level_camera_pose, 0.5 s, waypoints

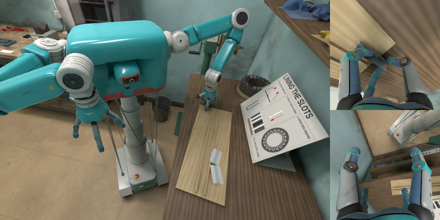R -197 421 321, 0 100 0, 95 0 31, 126, tips 0 -73 123, 72 0 123, 0 72 123, -72 0 123. L 294 677 749, 12 99 12, -94 7 33, 17, tips 0 15 123, 42 0 122, 0 -15 123, -101 0 103. Base. Camera 1605, 2 71 71, 100 -3 0
R451605330500600500595500531126t500500500i500500500m500500500r500500500 L573669437512599512406507533017t500500500i500500500m500500500r500500500 B500500500

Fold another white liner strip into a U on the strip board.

L574669437512598513406507533014t500498499i499502501m500501499
